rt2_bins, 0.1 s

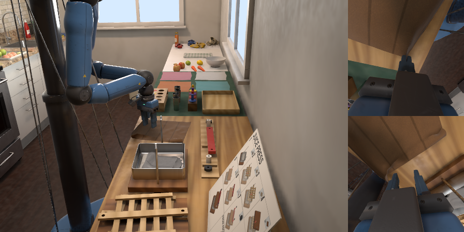R 289 -79 94, 3 -1 -100, 71 -70 3, 43. L 292 174 30, 6 -1 -100, -98 18 -6, 2. Base. Camera 232 -1426 709, 12 91 -40, 99 -14 -3

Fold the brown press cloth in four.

0 137 127 129 128 129 114 140 128 128 128 128 128 128 255 128 128 128
